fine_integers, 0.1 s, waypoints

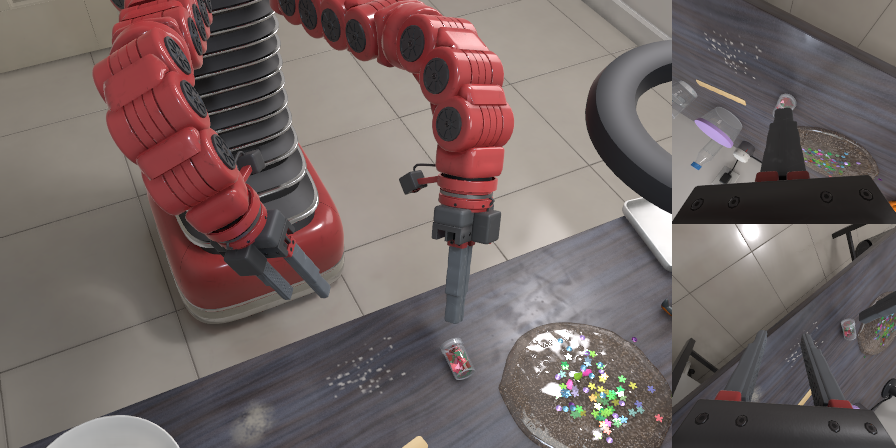R 749 -95 80, 17 41 -90, 57 71 42, 43. L 843 71 57, 52 -28 -81, -30 82 -48, 0. Camera 1181 -240 750, -59 26 -77, 40 91 0
74897,-9464,8036,9677,28738,7001,4300,84250,7063,5661,-5945,25424,-5667,0

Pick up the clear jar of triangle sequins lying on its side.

74894,-9480,8037,9600,28798,7012,4300,84537,6703,5463,-4958,25328,-4957,4000
